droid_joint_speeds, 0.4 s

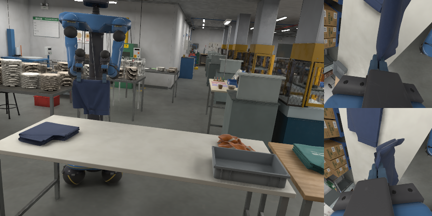R joints -18 17 114 -8 -107 103, 565 -94 351, 44 0 -90, -90 0 -44, 7. L joints -17 17 114 -8 -107 -77, 564 96 351, 44 0 -90, -90 0 -44, 8. Torso joints 839. Base. Camera 2577 124 687, -94 21 -25, 20 98 8

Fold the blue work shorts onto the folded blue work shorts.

[0.01, -0.01, 0.01, 0.01, 0.00, 0.00, 0.93, -0.01, 0.00, 0.00, -0.01, 0.00, 0.00, 0.95, 0.000, -0.025, -0.066, 0.069]
